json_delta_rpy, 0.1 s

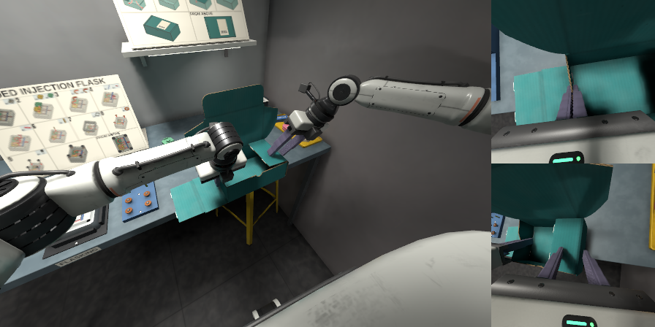R 509 -301 889, 34 36 -87, 10 -93 -34, 50. L 513 -84 819, 39 4 -92, 11 -99 0, 3. Base. Head -22 44. Camera 142 -31 1254, 67 -27 -69, -38 -93 0

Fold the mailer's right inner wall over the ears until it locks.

{"right": {"position": {"x": 1.9, "y": 0.3, "z": -7.2}, "rotation": {"roll": -3.9, "pitch": -0.3, "yaw": 0.2}, "grip": 0.36}, "left": {"grip": 0.01}}
